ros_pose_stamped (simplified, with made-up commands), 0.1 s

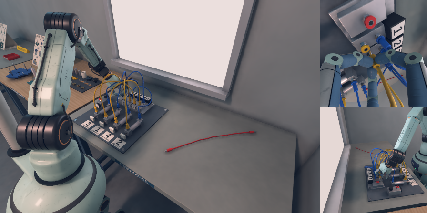R 504 195 93, 33 -41 -85, 54 -66 52, 8, tips 0 -10 129, 12 5 133, -12 4 133. Base. Camera -125 -522 693, 65 46 -60, 57 -82 -1
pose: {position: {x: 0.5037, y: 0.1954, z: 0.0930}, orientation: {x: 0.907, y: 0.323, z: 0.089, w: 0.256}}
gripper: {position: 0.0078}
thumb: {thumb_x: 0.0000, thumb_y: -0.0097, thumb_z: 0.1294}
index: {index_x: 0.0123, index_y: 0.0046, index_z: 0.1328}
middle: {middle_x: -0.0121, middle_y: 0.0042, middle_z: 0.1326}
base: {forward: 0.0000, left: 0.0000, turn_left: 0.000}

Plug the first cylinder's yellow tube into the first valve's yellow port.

pose: {position: {x: 0.5030, y: 0.1971, z: 0.0930}, orientation: {x: 0.907, y: 0.323, z: 0.089, w: 0.256}}
gripper: {position: 0.0001}
thumb: {thumb_x: 0.0000, thumb_y: -0.0064, thumb_z: 0.1281}
index: {index_x: -0.0001, index_y: 0.0001, index_z: 0.1247}
middle: {middle_x: 0.0000, middle_y: 0.0000, middle_z: 0.1243}
